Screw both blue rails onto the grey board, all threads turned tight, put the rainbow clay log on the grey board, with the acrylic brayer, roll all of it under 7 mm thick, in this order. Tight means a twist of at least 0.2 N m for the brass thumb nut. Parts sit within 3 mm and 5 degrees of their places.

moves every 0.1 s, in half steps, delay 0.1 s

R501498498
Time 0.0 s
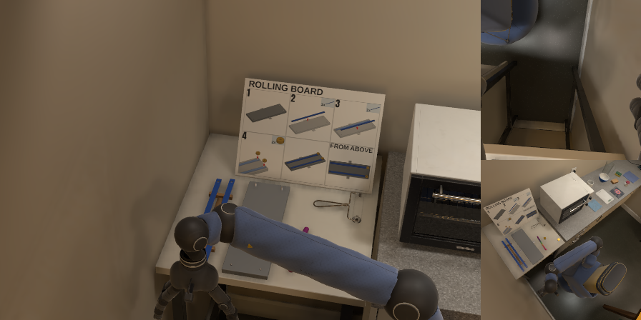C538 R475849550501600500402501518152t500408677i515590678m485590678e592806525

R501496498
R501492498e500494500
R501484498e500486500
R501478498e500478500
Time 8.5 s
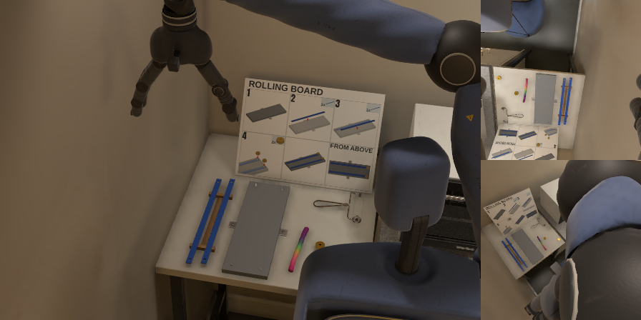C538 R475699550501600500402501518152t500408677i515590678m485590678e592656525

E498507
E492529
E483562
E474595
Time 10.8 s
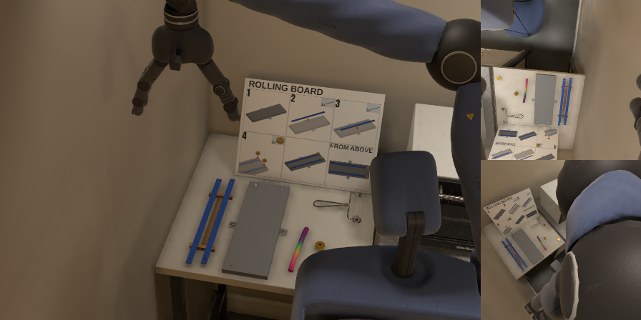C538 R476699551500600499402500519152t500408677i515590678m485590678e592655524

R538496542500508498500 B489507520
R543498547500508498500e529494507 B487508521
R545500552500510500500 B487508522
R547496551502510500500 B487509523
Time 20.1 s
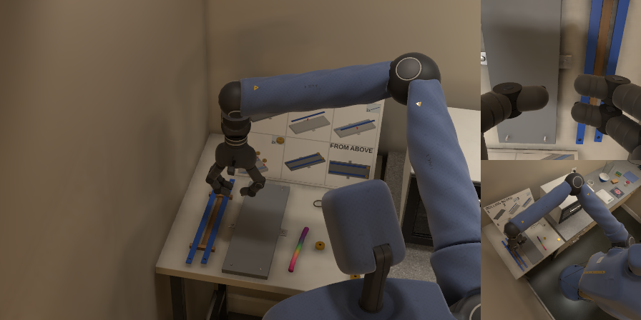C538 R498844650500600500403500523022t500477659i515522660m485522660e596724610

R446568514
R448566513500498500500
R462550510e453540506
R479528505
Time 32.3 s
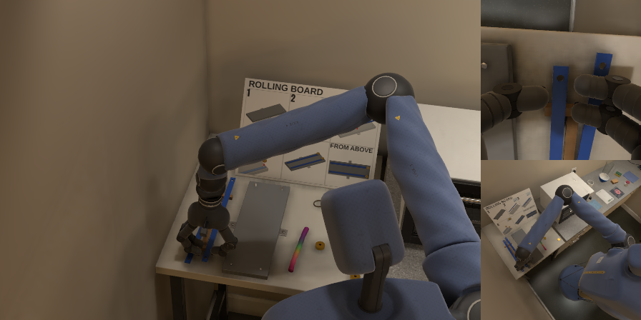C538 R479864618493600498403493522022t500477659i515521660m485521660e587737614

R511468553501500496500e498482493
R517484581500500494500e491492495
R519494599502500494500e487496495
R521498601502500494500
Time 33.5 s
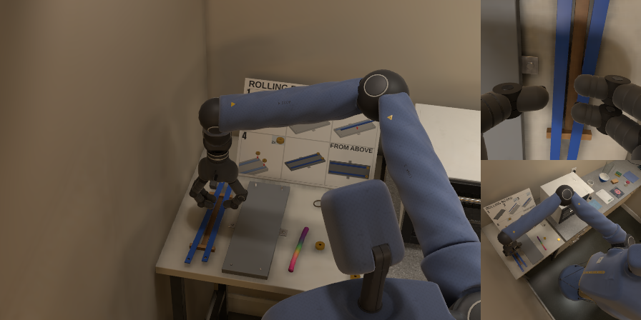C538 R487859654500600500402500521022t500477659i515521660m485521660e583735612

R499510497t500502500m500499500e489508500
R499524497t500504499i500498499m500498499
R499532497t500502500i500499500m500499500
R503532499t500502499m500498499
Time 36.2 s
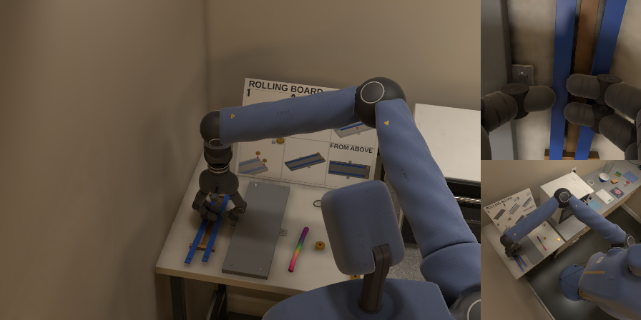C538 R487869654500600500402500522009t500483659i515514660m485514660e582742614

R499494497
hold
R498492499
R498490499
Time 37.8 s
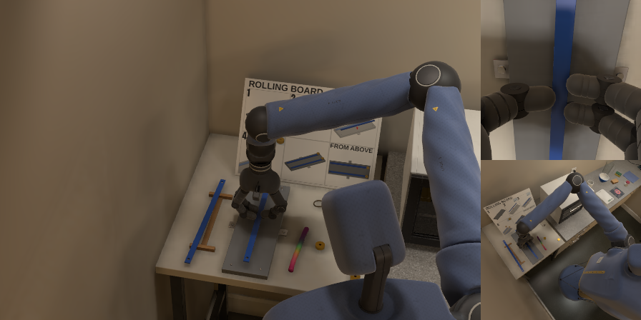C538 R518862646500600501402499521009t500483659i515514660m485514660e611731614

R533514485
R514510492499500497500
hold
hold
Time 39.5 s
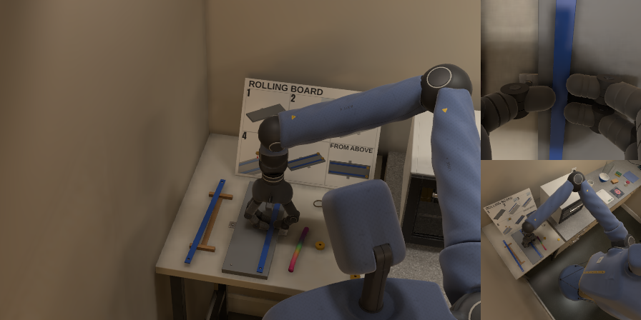C538 R524868643501600500402500522009t500483659i515514660m485514660e619734615

hold
Rt500502499i500498499m500498499
Rt500500501i500499500m500499500
Rt500498500i500502500m500502500
Rt500497500i500503500m500503500
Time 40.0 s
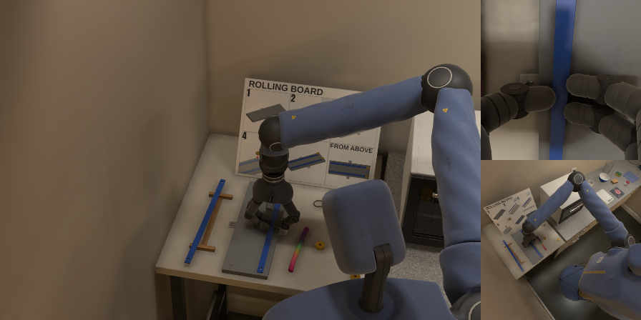C538 R524868643500600500402500522009t500483659i515514660m485514660e619734615

Rt500495500i500505500m500505500
R498496499t500495500i500506500m500506500
hold
hold
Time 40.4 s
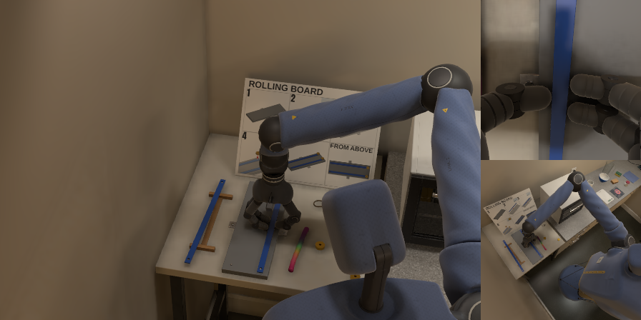C538 R524868643500600500402500522018t500478659i515519660m485519660e619734615

hold
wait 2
R497496497
R497488497
R497472497
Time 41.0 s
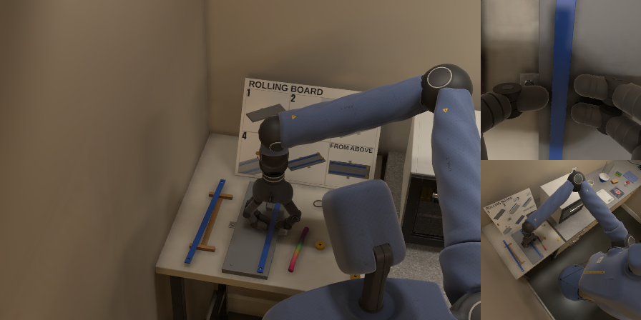C538 R524868643500600500402500522022t500477659i515522660m485521660e619733615

R492460499
R480454501e484478490
R459460506e462482493
R432470511500502500500e437496498
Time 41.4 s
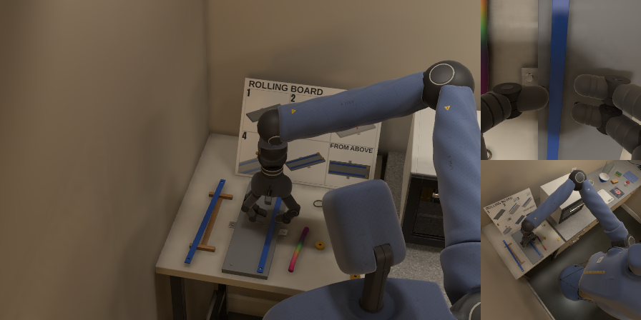C538 R523861644500600500402500522022t500477659i515522660m485521660e618730614

R411484516e416510501
R399496519500502500500e404520501
R398500518500502500500e400524500
R396500517502504501500e397526496
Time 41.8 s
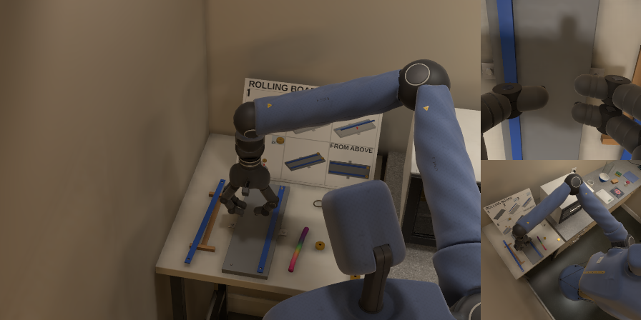C538 R503858648501600499403501523022t500477659i515522660m485522660e596731613

R400500517e401526491
R409502516502502501500e408528490
R425500513e423524489
R443500509502502501500
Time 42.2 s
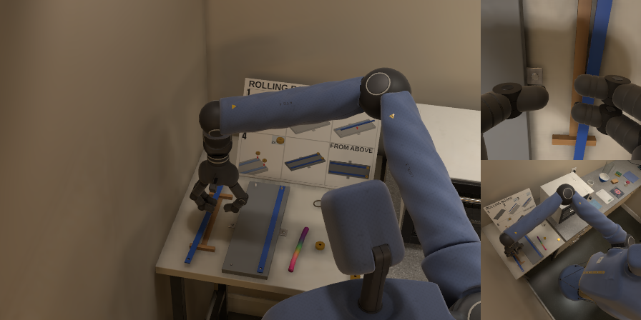C538 R486858651501600499403501525022t500477659i515522660m485522660e581734611

R467498503
R487498500
R498496499
hold
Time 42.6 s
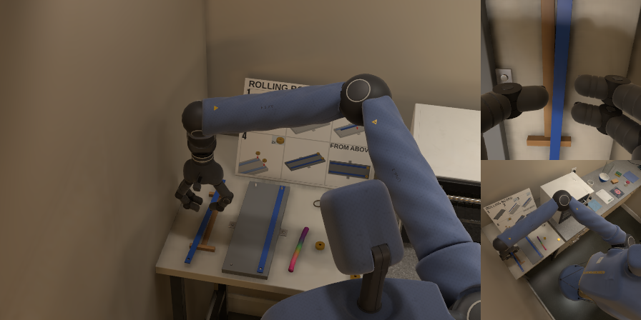C538 R477859653501600500403501525022t500477659i515522660m485522660e573736610

hold
R501518498
R500536500499500502500
R500542500
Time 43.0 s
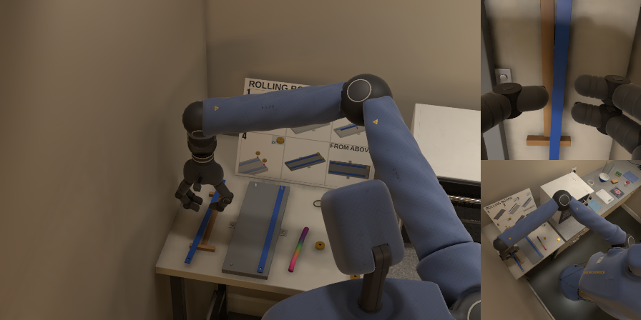C538 R477860653501600500403501525022t500477659i515522660m485522660e573737610

R502534501
R501526498
R499522496
R499512496
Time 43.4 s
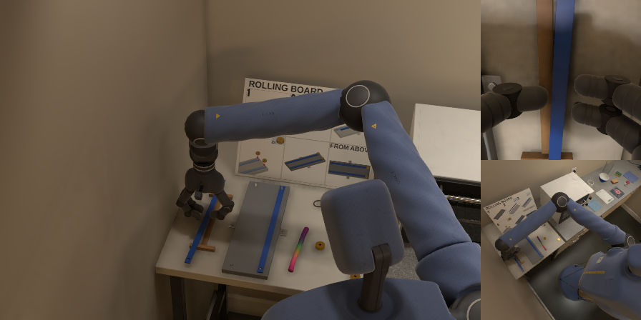C538 R477868653500600500403500525022t500477659i515522660m485522660e573744612

hold
hold
Rt500507500i500495500m500495500
hold
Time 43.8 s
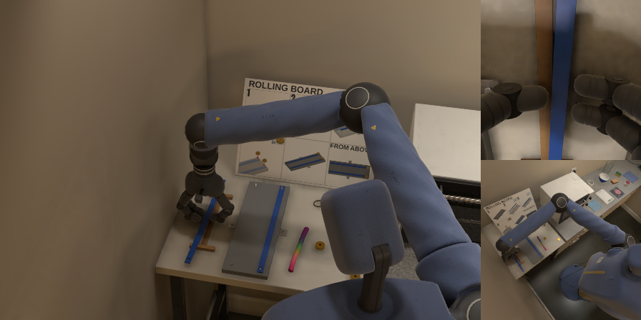C538 R478870653500600500403500525020t500478659i515521660m485521660e573744612

Rt500506499i500495500m500495500
Rt500504499i500495500m500495500
Rt500503500i500495500m500495500
Rt500498500i500500499m500499500
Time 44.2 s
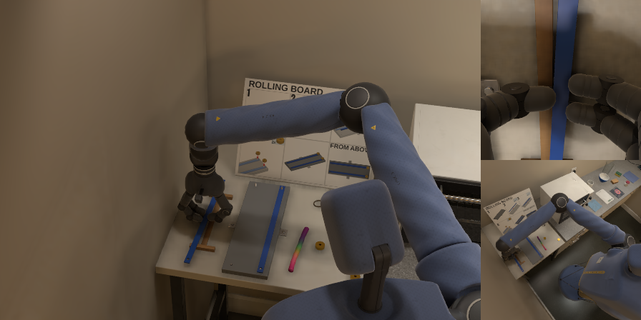C538 R478870653500600500403500525010t500484659i515516660m485516660e573744612

Rt500500498i500499498m500499498
Rt500501498i500499499
Rt500503499i500498500m500498499
Rt500503499
Ri500497499m500497499
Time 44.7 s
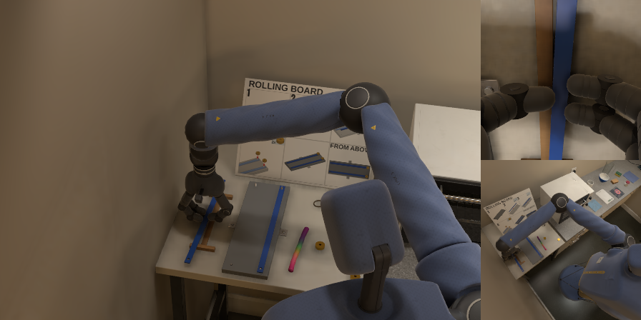C538 R478870653500600500403500525009t500483658i515515660m485514660e573744612

Rt500504498i500496499m500496499
hold
Ri500496498
R499498497
R499496497
R501494498
R501494498
R499492497
R499490497e492498497
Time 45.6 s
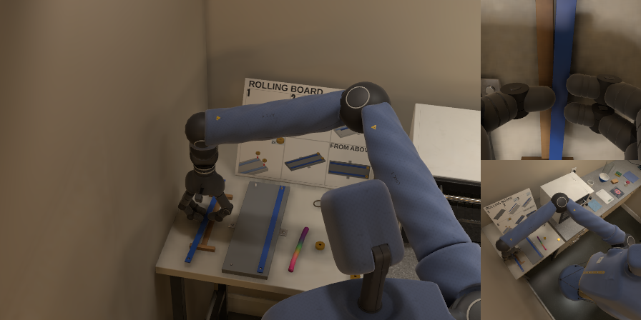C538 R478869653500600500403500525009t500483659i515514660m485514660e574744612

R499486497e495494496
R499482497e497494497
R501474498e498488495
R509470503e505488498
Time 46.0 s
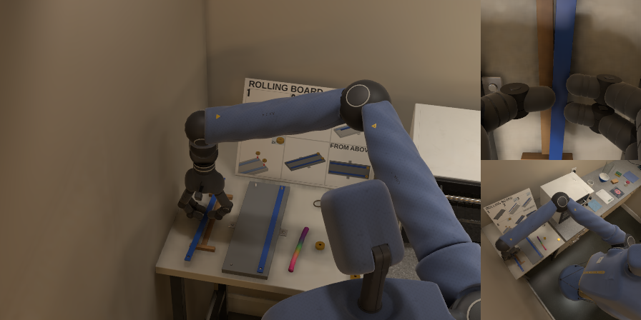C538 R478867653500600500403500525009t500483659i515514660m485514660e573742612

R526470511503498499500e519486501
R552478508501496498500e542486507
R580490495500494500500e572480512
R597498480500496500500
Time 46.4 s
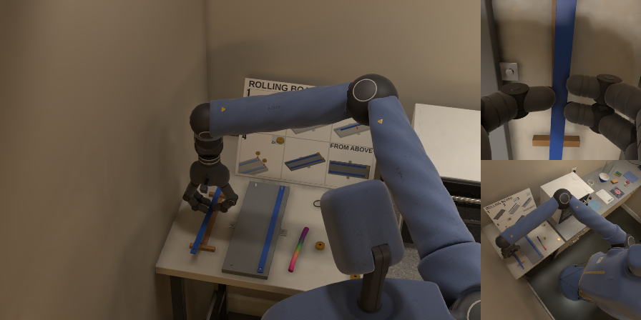C538 R485861654500600500403500524009t500483659i515514660m485514660e583736612

R595500467
R573506465
R546514472
R521514484
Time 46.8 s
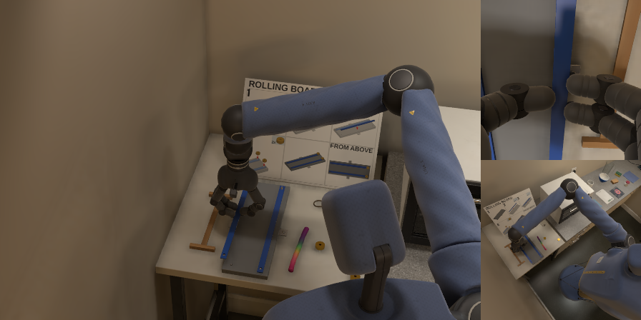C538 R503863649500600501402499522009t500483659i515514660m485514660e600734615

R507508494
hold
hold
hold
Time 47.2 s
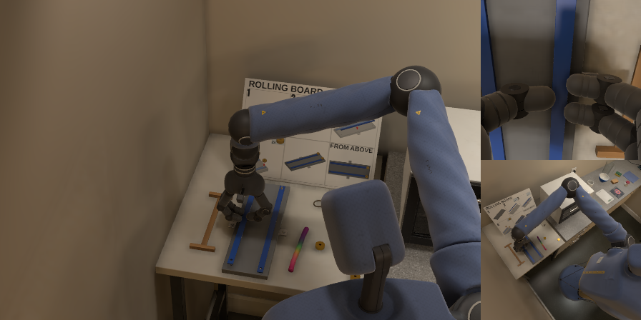C538 R505864648500600500403500522009t500483659i515514660m485514660e601734615

hold
R496502499500498500500
R496506499
R496508499500498500500e491504501
R499508497
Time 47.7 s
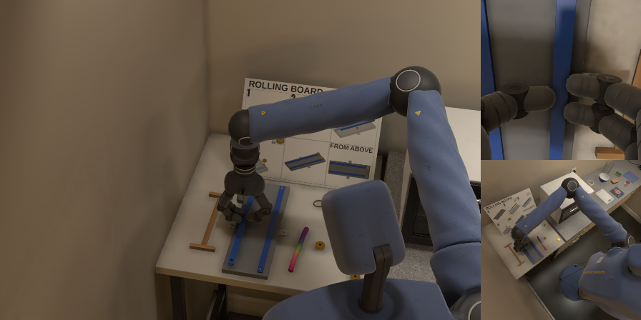C538 R505866648500600500402500521009t500483659i515514660m485514660e600735615

R499506497
R501508498
R498506499
R499506497
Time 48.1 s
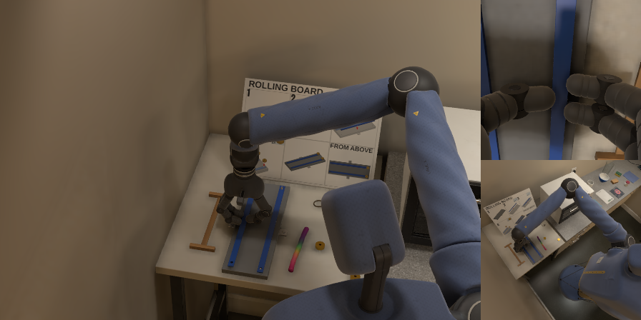C538 R505867648500600500402500521009t500483659i515514660m485514660e600735615

hold
R499500497
hold
hold
Rt500502499i500498499m500498500
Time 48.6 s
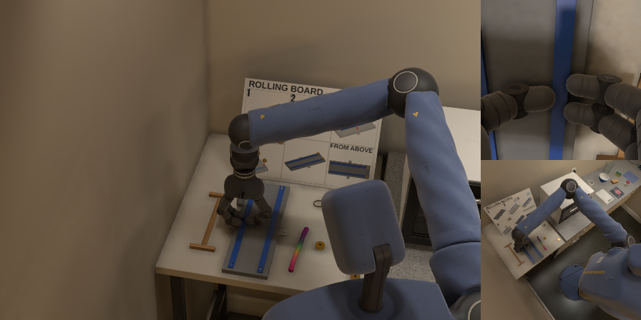C538 R505868648500600500402500521009t500483659i515514660m485514660e600736615

Rt500500501i500499500m500499500
R499496497t500498500i500502500m500502500
Rt500497500i500503500m500503500
Rt500495500i500506500m500506500
Rt500490500i500511500m500511500
hold
Rt500495500
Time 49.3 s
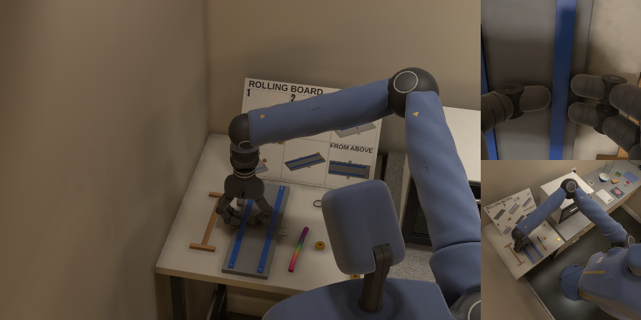C538 R505868648500600500402500521021t500477659i515520660m485520660e600736615

hold
hold
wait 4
R499486497500498500500
R499464497501492498500
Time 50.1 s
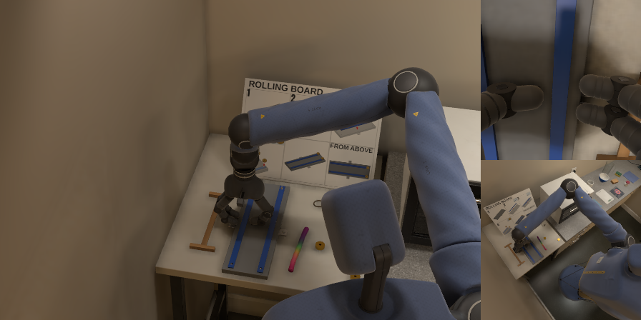C538 R505868648500600500402500521032t500472659i515526660m485526660e600736615

R505446493501482498500
R514440486500472500500
R538454471500460500500e536454483
R567476452500446500500e556452482
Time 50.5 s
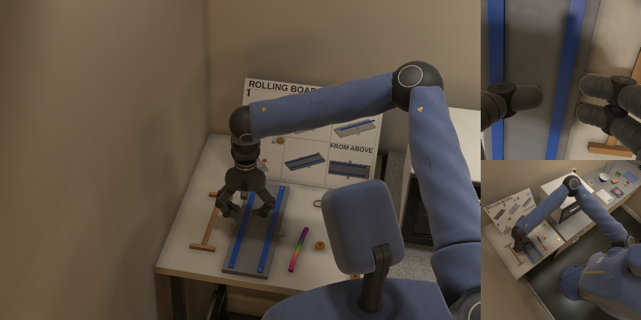C538 R507858646500600501400500505032t500472659i515527660m485526660e605726612

R586494440499436497500
R592500436498432499500
R590502435498432499500
R592504434499432497500e574466478
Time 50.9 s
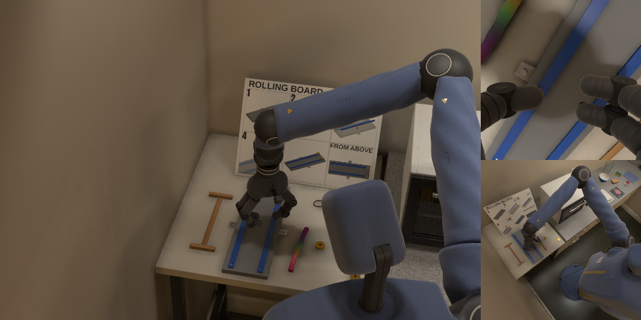C538 R525857634500600501408500460032t500472659i515527660m485526660e622718608

R591504433499430497500e569466474
R591504433499428497500e572470473
R592506434498428499500e574478474
R592506436498428499500e579486476
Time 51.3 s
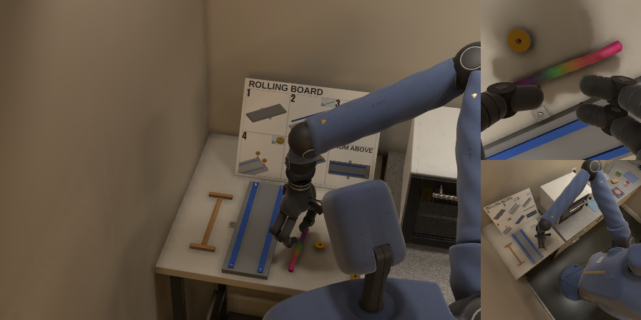C538 R545858620500600501440501420032t500472659i515527660m485526660e637710602

R592508436499426497500e594516488
R591510433499424497500e602530490
R589510437499428497500e608544490
R583506441499432497500e597536484
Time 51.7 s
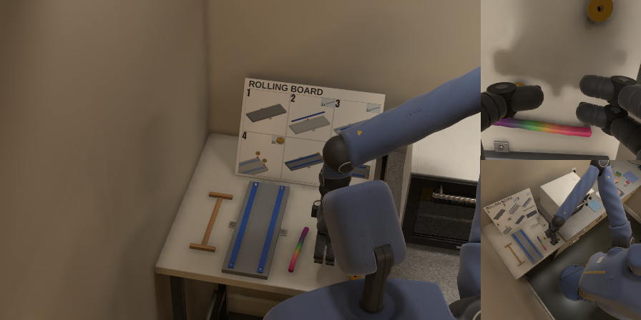C538 R565860607500600501490501400032t500472659i515527660m485526660e658714598

R570506449499442497500e573522482
R548502462499456497500e554516486
R526502475499474497500e538524495
R510502489
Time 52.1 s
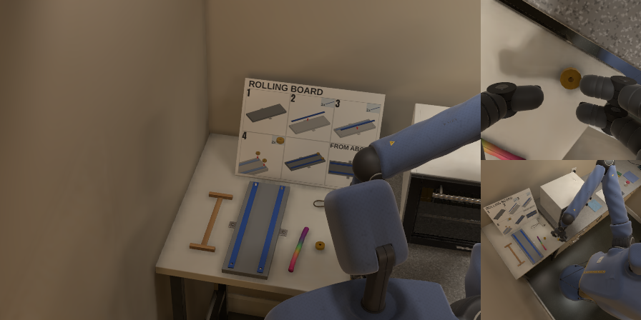C538 R578861598500600501528501404032t500472659i515527660m485526660e671719595

R503498499
hold
hold
hold
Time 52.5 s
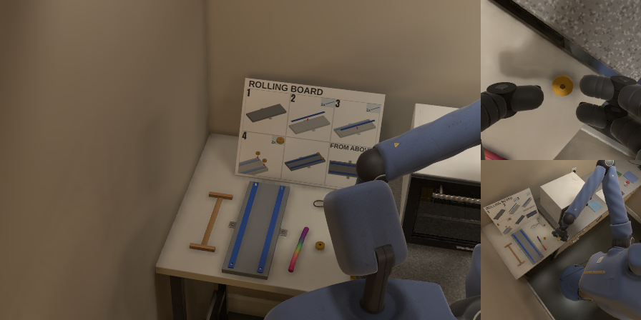C538 R579862597500600500530500405032t500472659i515527660m485526660e671719595

R493514495
R490532492t500502500
R492538493500498500500t500504499i500499500m500498500
R495532496t500502500i500498500
